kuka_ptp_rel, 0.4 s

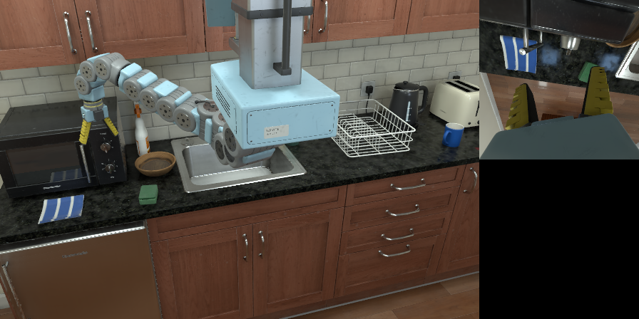R joints -14 35 -16 3 9 -37 -155, 657 447 254, 1 3 -100, 42 -91 -2, 92. Torso joints 294. Base. Camera -825 276 922, 85 -21 -48, -25 -97 -2

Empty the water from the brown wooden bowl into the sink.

PTP_REL {A1 0.02, A2 -0.02, A3 -0.03, A4 0.02, A5 0.01, A6 -0.01, A7 0.05}
SET_base({forward 0.0, left -118.4, turn_left 0.20})
